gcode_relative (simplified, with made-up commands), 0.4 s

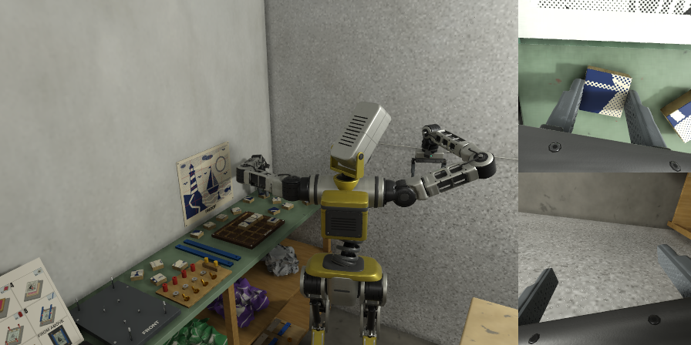R 313 -344 235, 0 0 -100, 0 100 0, 110. L 521 476 24, 13 -8 -99, -51 -86 0, 45. Base. Camera -1494 -64 920, 90 25 -35, 25 -97 -6

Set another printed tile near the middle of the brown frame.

T2 G91 G1 X-3.1 Y-0.4 Z21.9 A0.0 B0.1 C-1.0 S34.9
